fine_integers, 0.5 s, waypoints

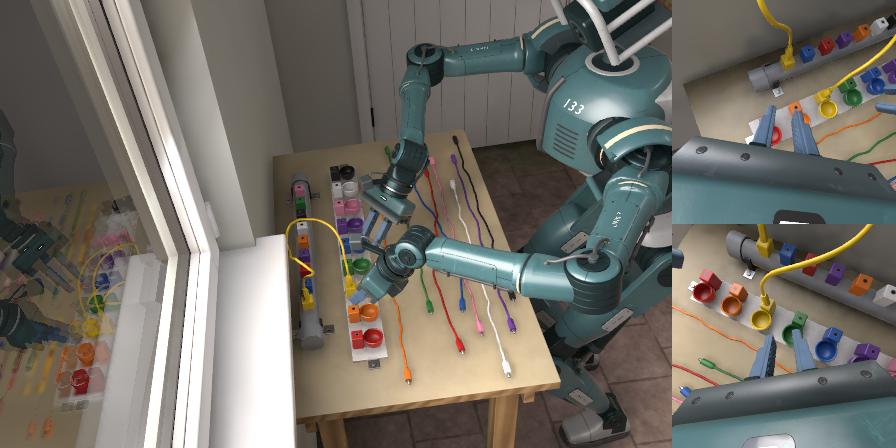R 551 80 102, 51 28 -81, 59 -80 10, 24. L 592 258 131, 52 -29 -80, -58 -81 -8, 24. Base. Camera 604 1211 1182, 1 -74 -67, -99 9 -11
55069,7997,10162,-27424,-9481,-9158,2400,59187,25780,13087,27254,-9062,9412,2361,0,0,0

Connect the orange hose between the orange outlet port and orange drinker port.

53024,-2349,9275,-28830,-15404,-3138,2400,55147,30479,11286,28762,-15306,3607,2361,1,-3,-1
